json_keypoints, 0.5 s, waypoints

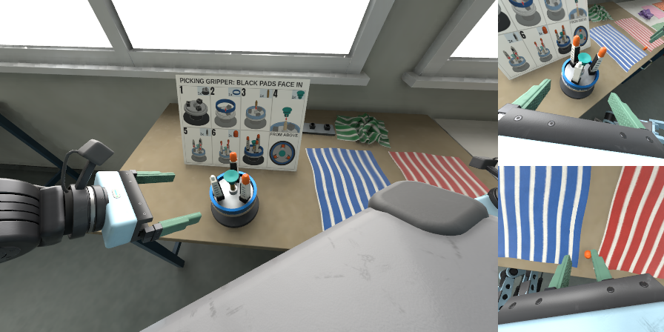R 141 -538 879, 17 -3 -98, -17 -99 0, 37. L 403 23 988, 20 -76 -62, -97 -25 -1, 108. Base. Head -25 50. Camera 192 -33 1282, 58 -27 -77, -42 -91 0
{"right": {"points": [119.9, -534.0, 997.2, 145.4, -510.2, 878.9, 135.8, -566.2, 879.2]}, "left": {"points": [378.9, 114.2, 1062.4, 340.3, 7.0, 987.9, 464.8, 38.7, 988.7]}, "base": [0.0, 0.0, 0.000], "head": [-0.435, 0.874]}

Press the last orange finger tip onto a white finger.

{"right": {"points": [107.2, -535.7, 996.4, 132.6, -512.0, 878.1, 123.0, -568.0, 878.4]}, "left": {"points": [378.3, 114.6, 1062.8, 339.7, 7.3, 988.3, 464.3, 39.0, 989.2]}, "base": [-0.1, 0.2, 0.000], "head": [-0.433, 0.875]}
